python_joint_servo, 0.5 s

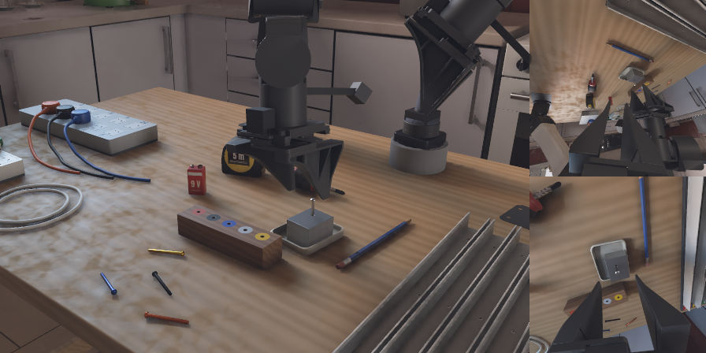R joints 46 44 53 75 88 44, 348 54 80, 7 12 -99, -5 99 12, 56. L joints 62 -36 122 57 100 -13, 196 129 175, 43 -43 -79, 89 38 27, 23. Camera 834 503 377, -62 -68 -39, -74 67 0
right.servo_j([0.809, 0.768, 0.922, 1.317, 1.540, 0.767])
right.gripper.move(0.056)
left.servo_j([1.080, -0.622, 2.135, 0.995, 1.747, -0.232])
left.gripper.move(0.023)

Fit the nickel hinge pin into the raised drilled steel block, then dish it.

right.servo_j([0.790, 0.346, 1.421, 1.017, 1.511, 0.753])
